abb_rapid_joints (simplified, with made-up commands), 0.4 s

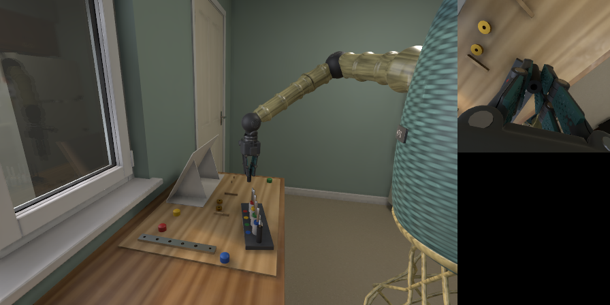R joints 110 62 42 110 -91 -59 -84, 647 -408 178, -1 0 -100, -79 -62 1, 15. Torso joints 824. Base. Camera 332 539 563, 39 -88 -28, -91 -41 1
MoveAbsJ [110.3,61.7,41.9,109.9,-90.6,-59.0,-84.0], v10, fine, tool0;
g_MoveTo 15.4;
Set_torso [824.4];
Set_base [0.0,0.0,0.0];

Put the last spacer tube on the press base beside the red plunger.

MoveAbsJ [109.9,60.7,42.0,115.4,-93.3,-58.8,-78.1], v150, fine, tool0;
g_MoveTo 0.0;
Set_torso [825.7];
